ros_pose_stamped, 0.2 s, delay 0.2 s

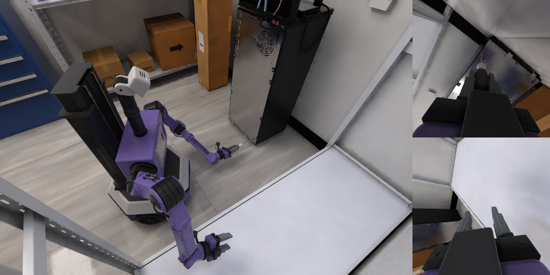R 440 -445 304, 81 31 -50, -21 -64 -74, 47. L 598 241 110, 89 46 -5, -43 79 -43, 29. Base. Camera 354 -671 1312, 2 65 -76, 100 -6 -3
right_pose: {position: {x: 0.4399, y: -0.4447, z: 0.3043}, orientation: {x: -0.821, y: 0.278, z: -0.382, w: 0.319}}
right_gripper: {position: 0.0470}
left_pose: {position: {x: 0.5983, y: 0.2408, z: 0.1097}, orientation: {x: -0.323, y: 0.649, z: 0.010, w: 0.689}}
left_gripper: {position: 0.0294}
base: {forward: 0.0000, left: 0.0000, turn_left: 0.000}

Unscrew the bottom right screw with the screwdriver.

right_pose: {position: {x: 0.4399, y: -0.4447, z: 0.3044}, orientation: {x: -0.821, y: 0.278, z: -0.382, w: 0.319}}
left_pose: {position: {x: 0.5981, y: 0.2409, z: 0.1107}, orientation: {x: -0.531, y: 0.494, z: -0.235, w: 0.647}}
left_gripper: {position: 0.0197}
